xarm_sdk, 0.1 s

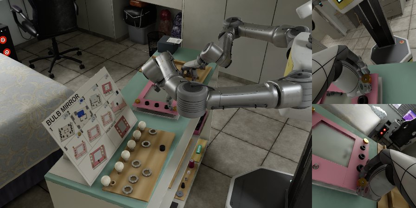R 579 -92 879, 0 0 -100, 97 -23 0, 21, tips 16 32 134, 26 69 136, 6 70 136, -11 47 60. L 574 135 878, 0 0 -100, 86 52 0, 21, tips 15 -31 134, 26 -67 136, 6 -68 135, -11 -47 60. Base. Camera 242 1255 1740, 29 -76 -59, -93 -36 -1
right.set_servo_cartesian([579.5, -92.0, 879.2, 179.7, 0.0, 76.9])
right.set_gripper_position(172)
right.move_thumb(15.6, 32.3, 134.1)
right.move_index(25.9, 68.9, 135.5)
right.move_middle(6.2, 70.1, 135.8)
right.move_ring(-10.8, 46.9, 60.2)
left.set_servo_cartesian([574.0, 135.0, 878.0, 179.9, 0.2, 121.2])
left.set_gripper_position(172)
left.move_thumb(15.3, -30.6, 134.1)
left.move_index(26.3, -67.2, 135.7)
left.move_middle(6.2, -68.3, 134.9)
left.move_ring(-10.6, -47.1, 60.1)
base.move(0.0, 0.0, 0.0)

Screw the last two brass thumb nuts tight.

right.set_servo_cartesian([579.1, -93.9, 878.5, 180.0, 0.2, 101.2])
right.set_gripper_position(178)
right.move_thumb(15.6, 31.8, 133.1)
right.move_index(25.7, 68.9, 135.3)
right.move_middle(6.2, 70.6, 134.9)
right.move_ring(-10.8, 47.0, 60.2)
left.set_servo_cartesian([573.6, 135.3, 877.7, 180.0, -0.2, 145.6])
left.set_gripper_position(173)
left.move_thumb(15.7, -31.8, 133.7)
left.move_index(26.3, -68.1, 135.6)
left.move_middle(6.2, -70.1, 135.0)
left.move_ring(-10.6, -47.2, 60.2)
base.move(-0.1, 0.0, 0.0)
